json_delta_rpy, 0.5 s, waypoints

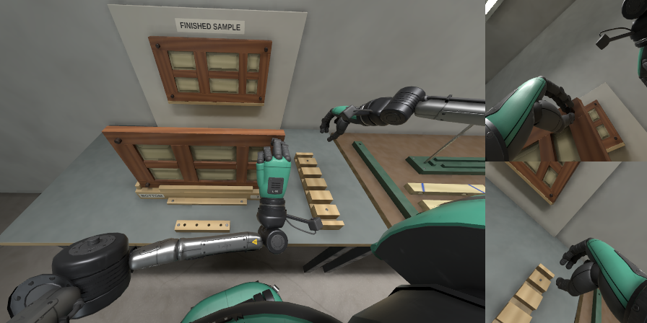R 465 -460 991, 18 -2 -98, 97 -14 18, 24, tips 15 27 125, 24 66 126, 6 66 126, -10 40 66, -21 39 59. L 403 -221 1040, 94 -34 -4, -4 1 -100, 7, tips 15 -33 124, 24 -56 125, 6 -55 125, -10 -43 57, -22 -41 52. Base. Head -18 41. Camera 122 -26 1324, 65 -23 -72, -31 -95 3

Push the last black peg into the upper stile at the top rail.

{"right": {"position": {"x": 0.2, "y": 0.0, "z": 0.1}, "grip": 0.26, "thumb": {"thumb_x": 0.0, "thumb_y": 0.1, "thumb_z": 0.0}, "index": {"index_x": 0.0, "index_y": 0.1, "index_z": 0.0}, "middle": {"middle_x": 0.0, "middle_y": 0.1, "middle_z": 0.0}, "ring": {"ring_x": -0.1, "ring_y": 0.0, "ring_z": -0.2}, "little": {"little_x": -0.5, "little_y": 0.1, "little_z": -0.5}}, "left": {"position": {"x": -0.4, "y": 1.0, "z": -0.4}, "grip": 0.10, "thumb": {"thumb_x": 0.2, "thumb_y": 1.3, "thumb_z": 0.2}, "index": {"index_x": 0.0, "index_y": -1.2, "index_z": 0.1}, "middle": {"middle_x": 0.0, "middle_y": -1.1, "middle_z": 0.1}, "ring": {"ring_x": -0.1, "ring_y": -0.1, "ring_z": -0.2}, "little": {"little_x": 0.4, "little_y": 0.4, "little_z": 0.3}}}
